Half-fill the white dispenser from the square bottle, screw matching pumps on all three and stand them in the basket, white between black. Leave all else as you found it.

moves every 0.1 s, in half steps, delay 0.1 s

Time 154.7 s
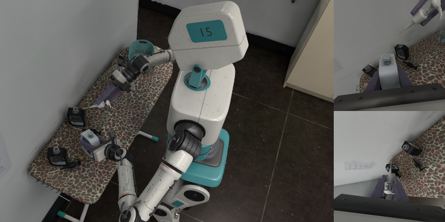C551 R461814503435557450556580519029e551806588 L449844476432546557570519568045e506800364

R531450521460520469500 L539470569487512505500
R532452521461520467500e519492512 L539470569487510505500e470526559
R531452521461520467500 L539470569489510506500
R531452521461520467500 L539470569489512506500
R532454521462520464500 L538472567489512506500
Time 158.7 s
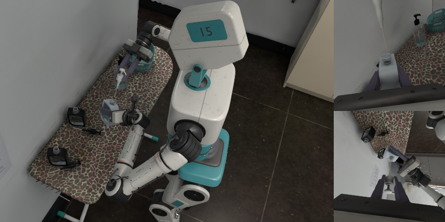C551 R481787517452551429583500444029e564798597 L466831507438552559579537550045e492808395

hold
hold
R497510497499500503500
R496520493497500503500
R492528488
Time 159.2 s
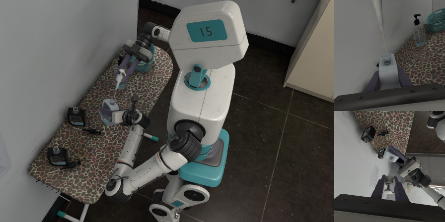C551 R480789516451550429583501444029e564799597 L466831507438552559579537550045e492808395

R491536486
R488542485501500502500
R490544484
R490542484
R490540484
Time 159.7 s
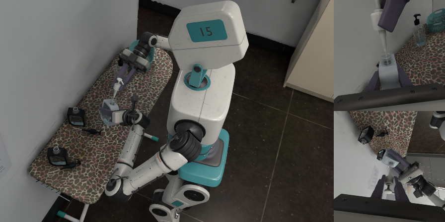C551 R478800512451549428583501444029e566804594 L466831507438552559579537550045e492808395

R491536486
R492530490
R496516495
R499506498
hold
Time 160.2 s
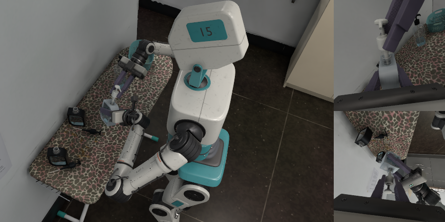C551 R476807509451549428583501444029e567808591 L466831507438552559579537550045e492808395

hold
hold
hold
hold
hold
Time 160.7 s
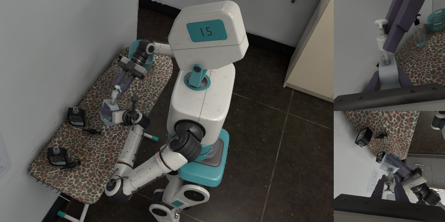C551 R476807509451549428583501444029e567808591 L466831507438552559579537550045e492808395

hold
hold
hold
hold
hold
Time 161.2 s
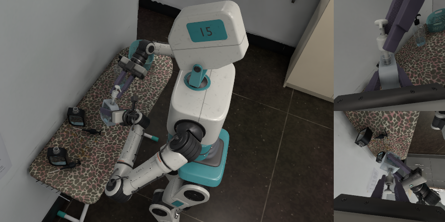C551 R476807509451549428583501444029e567808591 L466831507438552559579537550045e492808395

hold
hold
hold
hold
hold
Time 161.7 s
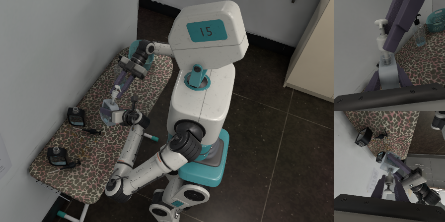C551 R476807509451549428583501444029e567808591 L466831507438552559579537550045e492808395

hold
hold
hold
hold
hold
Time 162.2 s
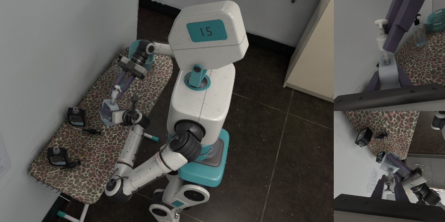C551 R476807509451549428583501444029e567808591 L466831507438552559579537550045e492808395

hold
hold
hold
hold
hold
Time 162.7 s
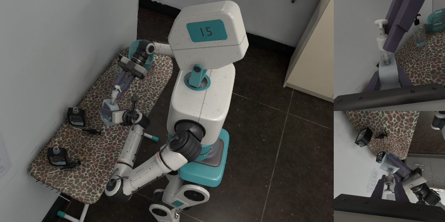C551 R476807509451549428583501444029e567808591 L466831507438552559579537550045e492808395

hold
hold
hold
R496510495
R495520491
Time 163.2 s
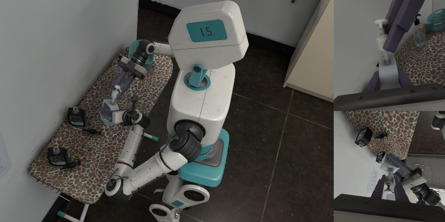C551 R475808509451549428583501444029e567809591 L466831507438552559579537550045e492808395

R495520491
R496514493
R496512495
R497512497
R499508498
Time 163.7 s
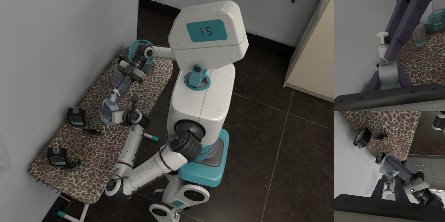C551 R474812507451549428583501444029e567811589 L466831507438552559579537550045e492808395

hold
hold
hold
R500500500
hold
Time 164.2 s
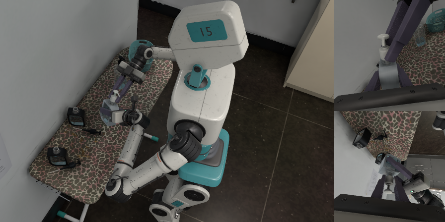C551 R474813507451549428583501444029e567811589 L466831507438552559579537550045e492808395

hold
hold
hold
hold
hold
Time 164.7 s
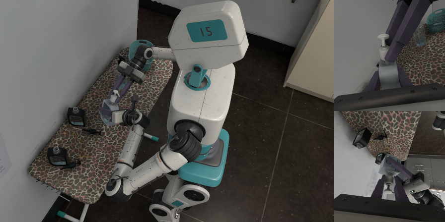C551 R474813507451549428583501444029e567811589 L466831507438552559579537550045e492808395

hold
hold
hold
hold
hold
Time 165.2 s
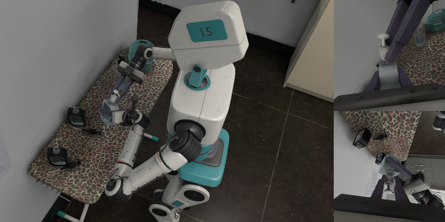C551 R474813507451549428583501444029e567811589 L466831507438552559579537550045e492808395

hold
hold
hold
hold
hold
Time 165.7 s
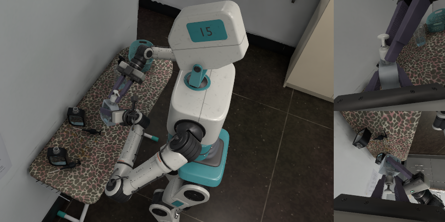C551 R474813507451549428583501444029e567811589 L466831507438552559579537550045e492808395

hold
hold
hold
hold
hold
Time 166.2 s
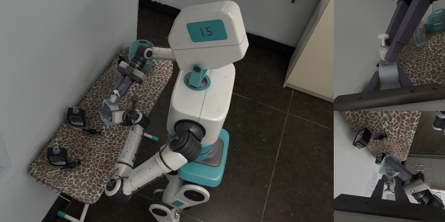C551 R474813507451549428583501444029e567811589 L466831507438552559579537550045e492808395

hold
hold
hold
R499504498
R497508497
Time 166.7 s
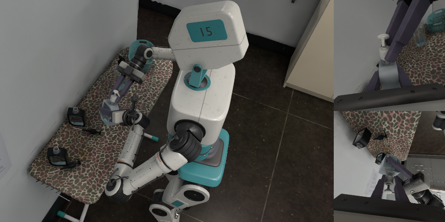C551 R474813507451549428583501444029e567811589 L466831507438552559579537550045e492808395

R497510497
R499510496500500500540
R499506498500500500540
R500502500500500500540
R500500500500500500540
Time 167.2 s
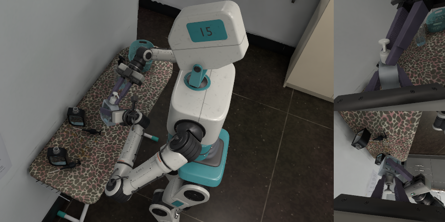C551 R474815506451549428583501444029e567812588 L466831507438552559579537549045e492808395

R498500501500500500540
R500500500500500500532
hold
hold
hold
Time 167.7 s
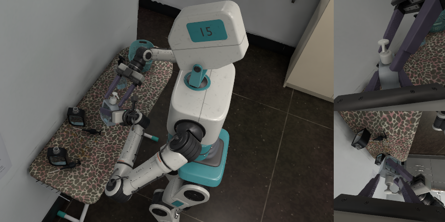C551 R474815506451549428583501444082e567812588 L466831507438552559579537550045e492808395

hold
R500500500503498501500
R500500500515492507500
R500500500528484514500
R500500500538474519500
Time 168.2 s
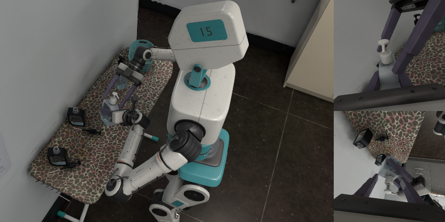C551 R474815506453555431586512451082e564810589 L466831507438552559579537550045e492808395

R500500500546468522500
R500500500546462524500
R502500499546456524500
R500500500549452525500
R500500500546450524500
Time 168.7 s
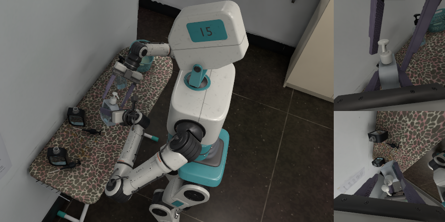C551 R474815506462573444589546499082e548802590 L466831507438552559579537550045e492808395

R501500502545448520500
R501500502543448519500
R501498502539450516500
R503498501537452510500
R503498501532458506500
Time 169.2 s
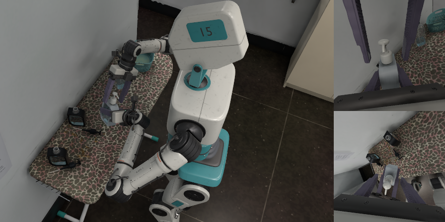C551 R474815506471586458569549553082e536794587 L466831507438552559579537550045e492808395

R500498500525466504460
R500498500513480502460
R500500500503494501460
hold
R500500500500502500460
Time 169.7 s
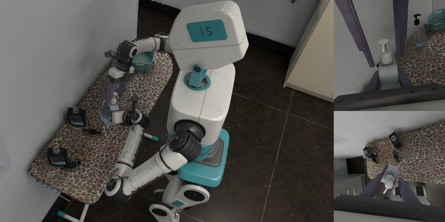C551 R474815507477591466554541573044e528789584 L466831507438552559579537550045e492808395

R500500500500500500460
R500500500500500500490
R501500502500500500490
R500500500499508498490
R500500500490540484500
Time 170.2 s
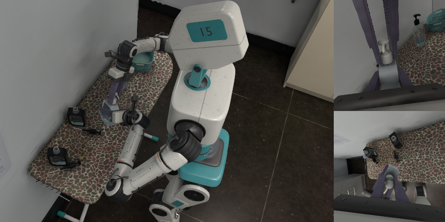C551 R474815506477591466555541573029e528789584 L466831507438552559579537550045e492808395

R500500500482576472500e498520488
R500500500478592467500
R500500500476594466500
R500500500476594466500
R500500500476594466500e501506497
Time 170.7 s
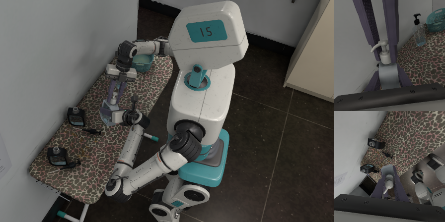C551 R474815506477591467597524497029e527794580 L466831507438552559579537549045e491808395

R500500500476594466500e501496504
R500500500476594466500
R500500500476594466500e500500500
R498500501476594466500e501496504
R498500501476594468500
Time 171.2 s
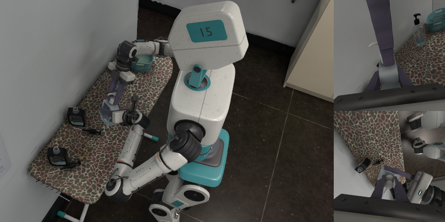C551 R474815506478592466558485420029e527793580 L466831507438552559579537549045e491809395

R498500501478596467500e501508496
R498500501478596467500e499494504
R498500501476594468500
R498500501476596468500e504506499
R498500501478596467500e502494506
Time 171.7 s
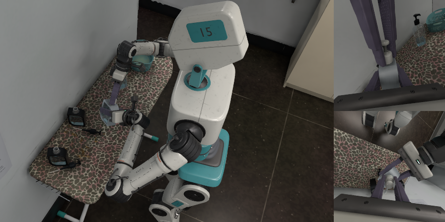C551 R474815506478591466476461411029e527794580 L466831507438551559579537549045e491809395

R498500501478594467500
R499502503478596467500
R499502503478596467500e501498504
R499500503478596467500
R499500503478596467500e501506497
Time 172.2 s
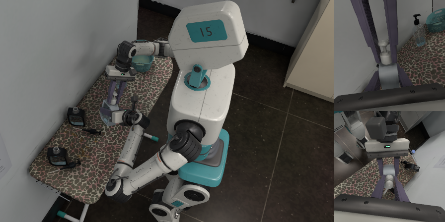C551 R474816506478591466408469477029e527794580 L466831508438551560579537549045e492809395

R499502503481588469500
R499502503490554482500
R499500503498520494500
hold
hold
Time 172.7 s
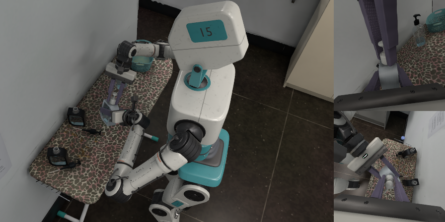C551 R474815506478591465405488529029e527796578 L466831508438551560579537549045e492809395

R501502502503500501540
R501502502503500501540
R501500502503500501540
R500500500501498502540
R500500500501498502520
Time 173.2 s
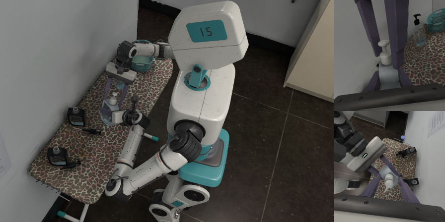C551 R474816506477591466405487529069e527796578 L466831507438552559579537550045e492809395

R500500500500500500500
hold
hold
R500500500501496502500
R500500500509464514500
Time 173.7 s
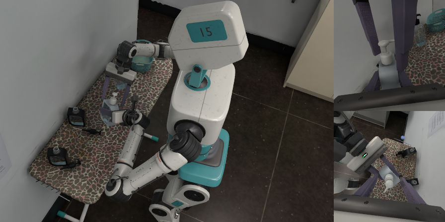C551 R474816506477591466405487529083e527796578 L466831507438552559579537550045e492809395

R502500499520426527500
R502500499524408534500
R500500500522404535500
R500500500522404535500
R500500500524406534500
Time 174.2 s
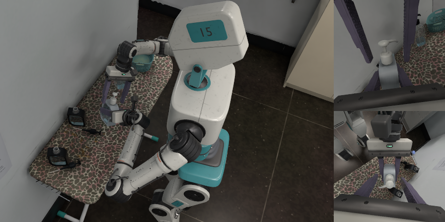C551 R474816506477591466419463455083e528792581 L466831507438552559579537550045e492809395

R500498500524406534500
R500500500524406534500
R500500500522404535500
R500500500522404535500
R500500500523406536500
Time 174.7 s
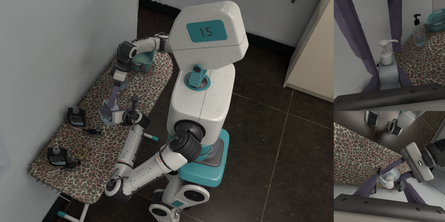C551 R474816506477591466501466406083e527788584 L466831507438552559579537550045e492809395

R500500500525406536500
R500500500524404534500
R500498500524404534500
R500500500525406536500
R500500500522406535500
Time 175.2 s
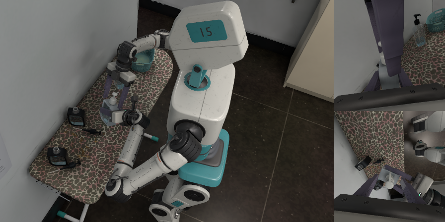C551 R474816506477591467587505451083e528784586 L466831507438552559579537550045e492809395

R500500500522406535500
R501500502525406536500
R500500500525404536500
R499500498524404534500
R500498500524406534500
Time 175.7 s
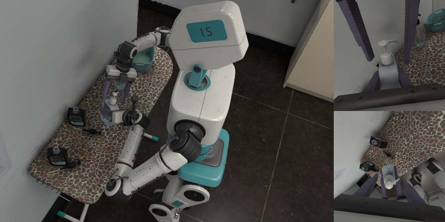C551 R474816506477591466583537542083e528781588 L466831507438552559579537550045e492809395

R501500502522406535500e503484508
R500500500522404535500
R500498500522404535500
R500500500524406534500
R500500500523406536500
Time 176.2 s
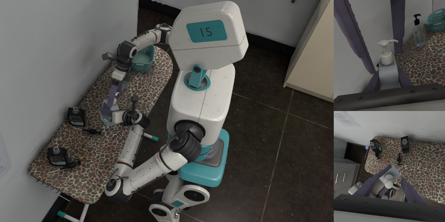C551 R474816506477591466512537592083e528778589 L466831507438552559579537550045e492809395

R500500500523404536500
R502500499524410532500
R502500499515442520500
R500500500
R500500500501496502500
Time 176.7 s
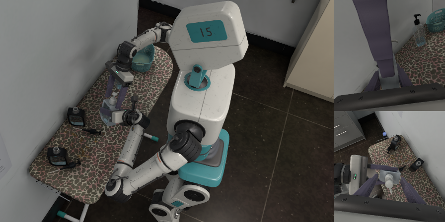C551 R474816506477591466441514579083e528776589 L466831507438552559579537550045e491809395

R500500500500500500460
R500500500500500500460
R500500500500500500460
hold
R500500500500502500460
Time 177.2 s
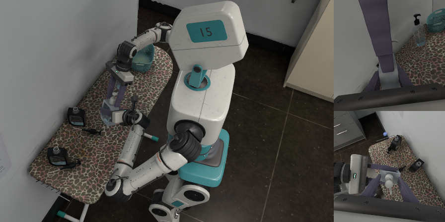C551 R474816506477591466440514579043e528776589 L466831507438552559579537550045e491809395

R500500500500500500460
R498500501500500500490
R498500501500500500490
R500500500497506499490
R500500500491538486500
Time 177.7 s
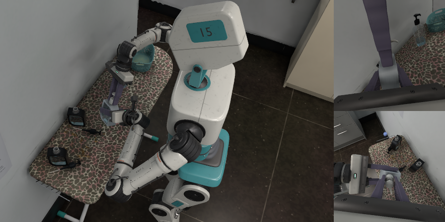C551 R474816506477591466441515579029e528776589 L466831507438552559579537550045e491809395

R500500500482576472500
R498500501476594466500
R498500501476598466500
R499500503476598466500e502502499
R498500501476598466500
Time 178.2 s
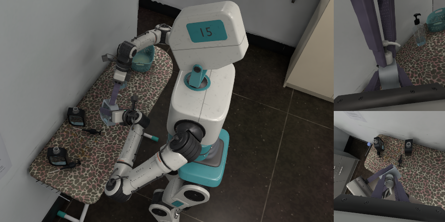C551 R474816506477591466517538591029e528778589 L466831507438552559579537549045e491809395

R498500501476598466500
R498500501476598466500
R498500501476598466500
R499500503476600466500
R499500503476600466500
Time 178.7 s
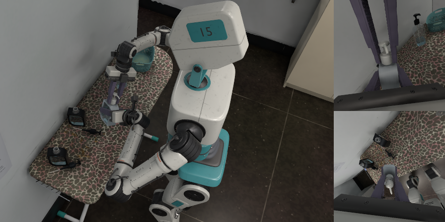C551 R474816506477591466591532527029e528780588 L466831508438551559579538549045e491808395

R498502501476598466500
R498502501478598465500
R499500503478600465500
R499500503478600465500
R499502503478598465500
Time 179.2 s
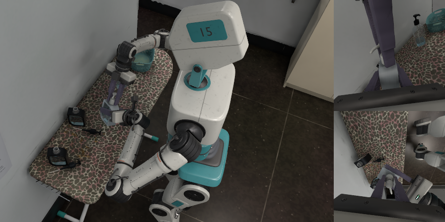C551 R474816506478591466577495436029e528784586 L466831508438551560579537549045e492808395

R501502502478598465500
R501502502478598465500e501508496
R500500500478598465500
R500502500478600465500
R500502500478598465500
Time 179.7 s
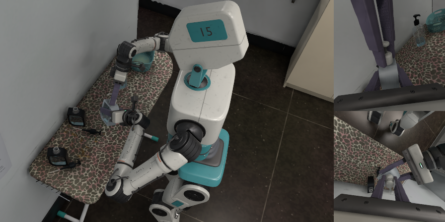C551 R474816506478591466489463408029e528788584 L466831508438551560579537549045e492808395

R501500502478598465500
R501500502477598464500
R500502500477598464500
R500502500477598464500
R500500500478594465500
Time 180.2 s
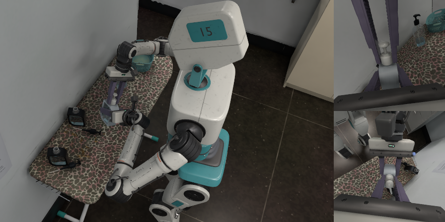C551 R474816506477591466412466467029e528793581 L466831507439552560579537549045e492808395

R500500500486562477500
R499500498493526492500
hold
R500500500 L497498499501492504500
hold
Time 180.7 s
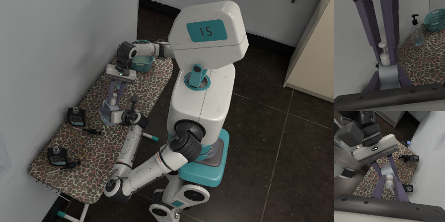C551 R474816506477591466403477502029e528795579 L466831507440552561580537547045e491807394

hold
L499498498503492503500
hold
L498498501503492503500
hold
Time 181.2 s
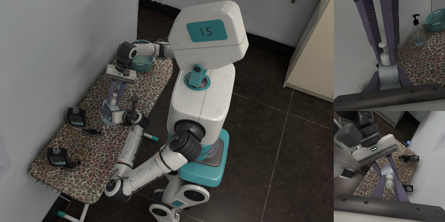C551 R474816506477591466403477502029e528795579 L466831507439552560579537549045e491808394

L499498498501494502500
L499498498
R498500501
hold
hold
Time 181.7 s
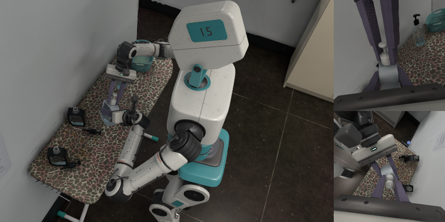C551 R474816506478591466403477502029e528795579 L466831507439552560579537549045e492808395

hold
hold
hold
hold
hold
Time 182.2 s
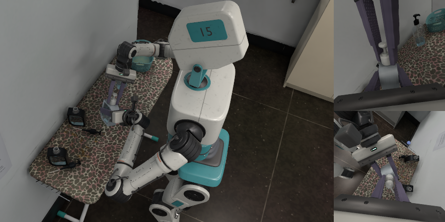C551 R474816506478591466403477502029e528795579 L466831507439552560579537549045e492808395

hold
hold
hold
hold
hold
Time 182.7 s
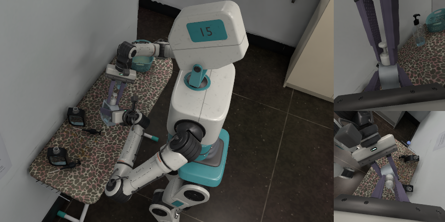C551 R474816506478591466403477502029e528795579 L466831507439552560579537549045e492808395

hold
hold
hold
hold
hold
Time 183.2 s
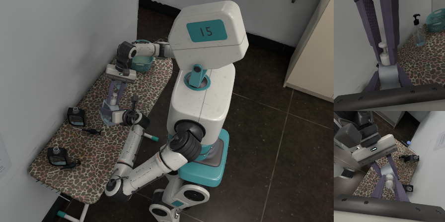C551 R474816506478591466403477502029e528795579 L466831507439552560579537549045e492808395

hold
hold
hold
hold
hold
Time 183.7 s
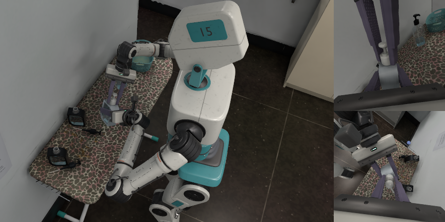C551 R474816506478591466403477502029e528795579 L466831507439552560579537549045e492808395

L500500500500500500535
hold
L499498498
L499498498501496502500
hold
